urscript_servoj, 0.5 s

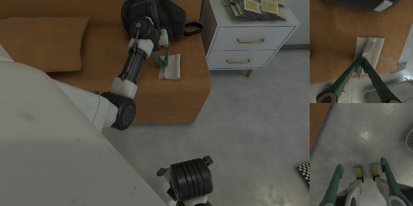R joints 45 0 -57 115 0 -115 56, 352 18 419, -2 0 -100, 0 -100 0, 124. L joints 73 -1 23 91 18 -110 4, 706 398 484, 21 -23 -95, 63 -71 31, 2. Torso joints 103. Camera 279 47 1052, 36 35 -86, 69 -72 0
servoj([0.7792, -0.0058, -0.9887, 2.0072, 0.0012, -2.0100, 0.9854]) # right
rq_move(0) # right
servoj([1.2695, -0.0135, 0.3949, 1.5840, 0.3130, -1.9208, 0.0761]) # left
rq_move(252) # left
set_torso([0.103])

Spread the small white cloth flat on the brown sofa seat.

rq_move(250) # left
